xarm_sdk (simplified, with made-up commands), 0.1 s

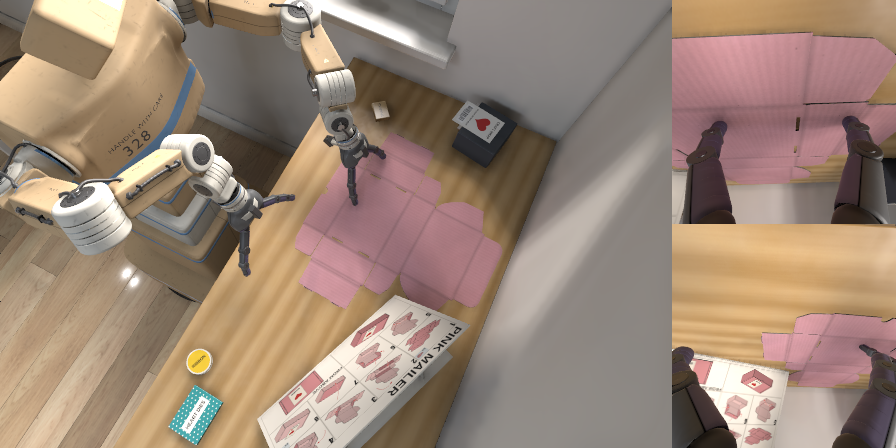R 466 -99 101, 47 0 -88, 1 100 0, 126, tips 0 -101 127, 0 102 129. L 586 177 15, 42 -2 -91, 5 100 0, 126, tips 0 77 145, 0 -76 146. Base. Camera 755 -367 1152, -15 32 -93, 89 45 1
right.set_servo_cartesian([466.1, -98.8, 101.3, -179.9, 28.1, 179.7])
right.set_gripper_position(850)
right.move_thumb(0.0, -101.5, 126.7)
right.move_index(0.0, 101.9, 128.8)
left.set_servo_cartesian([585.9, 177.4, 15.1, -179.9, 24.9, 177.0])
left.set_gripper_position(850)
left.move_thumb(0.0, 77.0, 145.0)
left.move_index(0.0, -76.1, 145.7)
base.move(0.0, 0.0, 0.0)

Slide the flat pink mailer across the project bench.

right.set_servo_cartesian([465.6, -98.7, 101.8, -179.9, 28.2, 179.7])
right.set_gripper_position(847)
right.move_index(0.0, 102.0, 128.3)
left.set_servo_cartesian([552.3, 179.9, 10.3, -180.2, 19.5, 177.9])
left.set_gripper_position(826)
left.move_thumb(0.0, 74.5, 146.0)
left.move_index(0.0, -74.1, 146.5)
